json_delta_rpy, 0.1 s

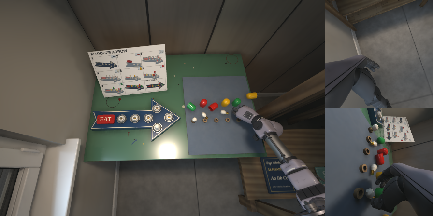R 383 -545 858, 37 -40 -84, 74 67 0, 36, tips 15 21 124, 23 73 126, 5 72 125, -11 40 66, -27 38 59. L -168 256 660, -79 -9 -61, -61 -3 79, 96, tips 15 12 123, 26 -105 124, 5 -106 125, -16 -106 122, -40 -102 103. Base. Camera 214 -15 1733, 35 -10 -93, -27 -96 0

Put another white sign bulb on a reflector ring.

{"right": {"position": {"x": 1.4, "y": -2.4, "z": -9.3}, "rotation": {"roll": 0.0, "pitch": 0.2, "yaw": 0.0}, "grip": 0.37, "thumb": {"thumb_x": 0.0, "thumb_y": 1.1, "thumb_z": 0.0}, "index": {"index_x": 0.1, "index_y": -1.5, "index_z": 0.0}, "middle": {"middle_x": 0.0, "middle_y": -1.0, "middle_z": 0.0}}}
